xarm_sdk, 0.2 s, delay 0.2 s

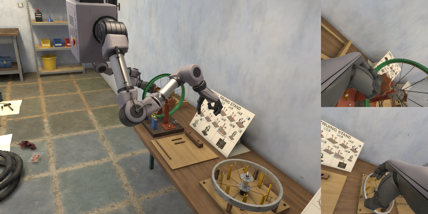R 441 -419 361, 0 0 -100, 93 -37 0, 64, tips 14 7 124, 24 86 125, 5 87 126, -11 40 66, -27 38 60. L 499 255 218, 2 -100 -2, -97 -2 26, 0, tips 30 -46 86, 20 -39 121, 5 -43 74, -11 -40 67, -27 -37 61. Base. Camera -267 -1247 871, 43 80 -42, 89 -45 6
right.set_servo_cartesian([441.3, -418.5, 361.0, 180.0, -0.1, 68.1])
right.set_gripper_position(570)
right.move_thumb(14.4, 6.8, 124.4)
right.move_index(24.0, 85.8, 125.3)
right.move_middle(5.0, 86.6, 125.6)
right.move_ring(-11.3, 39.9, 65.8)
right.move_little(-27.1, 37.9, 59.7)
left.set_servo_cartesian([498.8, 254.7, 218.3, 93.4, -75.2, -2.3])
left.set_gripper_position(0)
left.move_thumb(30.1, -46.4, 85.7)
left.move_index(19.7, -38.8, 121.1)
left.move_middle(5.0, -43.3, 74.4)
left.move_ring(-11.3, -39.7, 66.7)
left.move_little(-27.0, -37.3, 60.7)
base.move(0.0, 0.0, 0.0)

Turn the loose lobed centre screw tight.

right.set_servo_cartesian([441.0, -419.3, 361.3, 180.0, -0.1, 68.1])
right.set_gripper_position(575)
right.move_thumb(14.5, 6.9, 124.4)
right.move_index(24.4, 85.5, 125.3)
right.move_middle(5.0, 86.7, 125.6)
right.move_ring(-11.5, 40.5, 65.7)
right.move_little(-27.1, 37.9, 59.8)
left.set_servo_cartesian([521.5, 236.9, 192.2, 101.5, -74.9, -0.2])
left.move_thumb(24.1, -42.9, 81.5)
left.move_index(20.0, -44.6, 123.8)
left.move_middle(5.0, -43.2, 74.3)
left.move_ring(-11.1, -39.7, 66.6)
left.move_little(-26.9, -37.3, 60.0)
base.move(0.0, -0.1, 0.0)
